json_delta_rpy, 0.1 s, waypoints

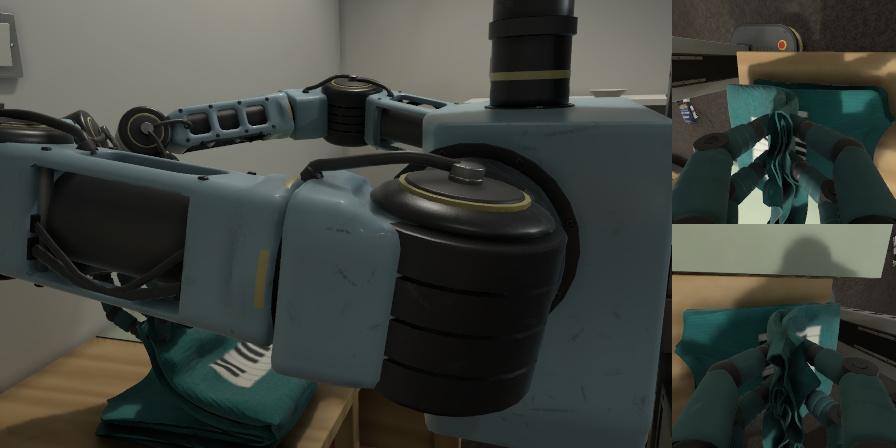R 451 -120 148, -41 -3 -91, -91 -7 41, 1, tips 19 -3 131, 19 14 131, -19 10 132, -19 -8 131. L 440 11 148, -41 -3 -91, 91 7 -41, 1, tips 19 6 131, 19 -12 132, -19 -13 132, -19 4 132. Base. Camera 24 493 413, 37 -90 -25, -93 -37 -3

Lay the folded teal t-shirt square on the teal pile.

{"right": {"position": {"x": 13.1, "y": 0.5, "z": -22.4}, "rotation": {"roll": -0.3, "pitch": 1.0, "yaw": 0.0}, "grip": 0.00, "thumb": {"thumb_x": 0.1, "thumb_y": 27.5, "thumb_z": -18.9}, "index": {"index_x": 0.0, "index_y": -39.6, "index_z": -28.0}, "middle": {"middle_x": 0.0, "middle_y": -39.3, "middle_z": -29.3}, "ring": {"ring_x": 0.0, "ring_y": 39.9, "ring_z": -32.3}}, "left": {"position": {"x": 12.7, "y": 0.6, "z": -22.6}, "rotation": {"roll": -0.3, "pitch": 2.0, "yaw": 0.0}, "grip": 0.00, "thumb": {"thumb_x": -0.5, "thumb_y": -28.7, "thumb_z": -19.0}, "index": {"index_x": 0.0, "index_y": 39.9, "index_z": -29.6}, "middle": {"middle_x": 0.0, "middle_y": 39.5, "middle_z": -28.8}, "ring": {"ring_x": 0.0, "ring_y": -41.3, "ring_z": -35.5}}, "base": {"forward": 0.1, "left": 0.0, "turn_left": 0.0}}
